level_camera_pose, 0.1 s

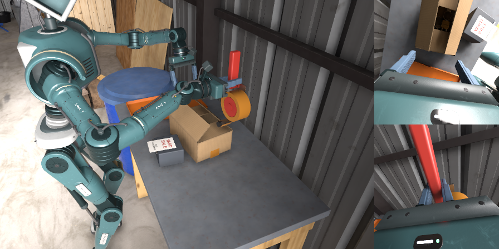R 166 422 898, 87 2 50, 50 -3 -87, 22. L -14 569 1197, 15 96 -24, -86 1 -50, 100. Base. Camera 1609, 0 56 83, 100 1 0
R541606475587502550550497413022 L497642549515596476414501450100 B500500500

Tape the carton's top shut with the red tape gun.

R540619474587502550550497413000 L500652542528584453413501450100
